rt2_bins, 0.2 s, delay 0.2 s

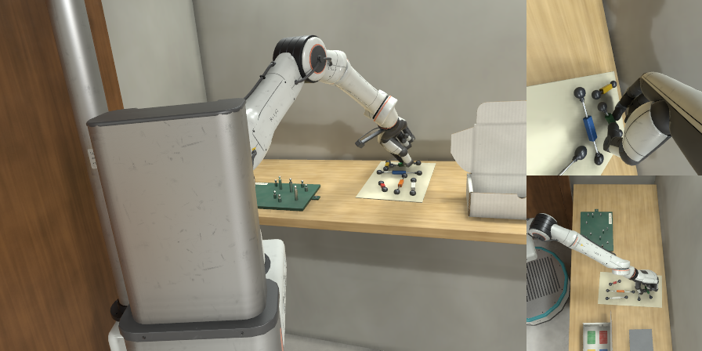R 719 -523 22, 2 -56 -83, 99 9 -4, 0, tips 25 52 154, 26 80 156, 9 62 99, -14 57 89, -30 56 80. Camera -706 -171 496, 94 10 -31, 7 -99 -11

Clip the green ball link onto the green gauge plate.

0 120 164 134 130 119 118 254 128 130 127 128 126 127 128 128 126 127 128 126 128 129 126
